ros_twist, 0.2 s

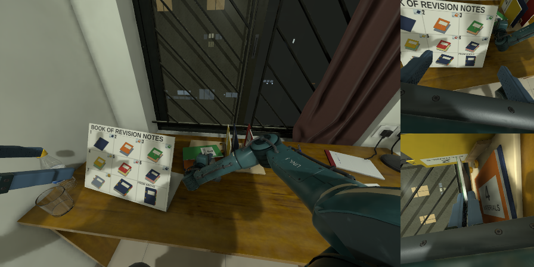R 574 -281 819, 65 -73 -21, -24 6 -97, 5. L 403 175 1113, 54 -56 -63, -75 -67 -5, 110. Base. Camera 111 -34 1307, 77 -32 -55, -38 -93 0

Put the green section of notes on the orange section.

right_twist: {linear: {x: 0.000, y: 0.000, z: -0.023}, angular: {x: 0.00, y: 0.00, z: 0.00}}
right_gripper: {position: 0.001}
left_twist: {linear: {x: 0.000, y: 0.000, z: 0.000}, angular: {x: 0.00, y: 0.00, z: 0.00}}
left_gripper: {position: 0.110}
cmd_vel: {linear: {x: 0.000, y: 0.000}, angular: {z: 0.00}}
